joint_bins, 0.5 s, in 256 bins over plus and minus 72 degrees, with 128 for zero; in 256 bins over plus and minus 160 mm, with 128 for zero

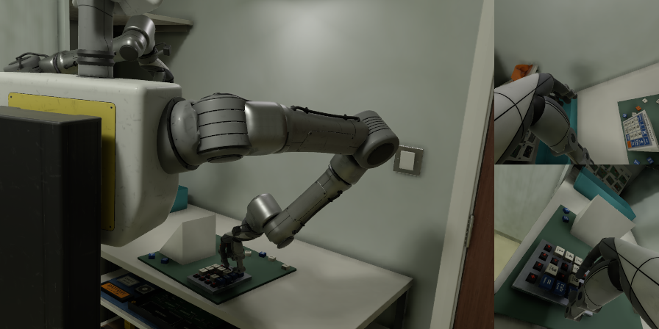R joints 75 56 -124 114 -11 -20 94, 501 -130 54, 0 0 -100, 56 83 0, 11, tips 16 31 122, 18 71 124, 7 45 77, -10 43 71. L joints 80 60 -46 128 72 -102 79, 591 158 494, 0 0 -100, -100 0 0, 104, tips 9 10 133, 25 -112 135, 6 -113 135, -11 -113 131. Torso joints 828. Base. Camera -667 -537 621, 93 30 -20, 32 -94 7

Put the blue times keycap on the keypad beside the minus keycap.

133 118 131 115 158 104 153 33 128 128 128 128 128 128 128 130 130 128 128 128 128 128 128 128 128 128 128 255 128 128 128 128 128 128 128 128 128 128 128 128 126 128 128 128
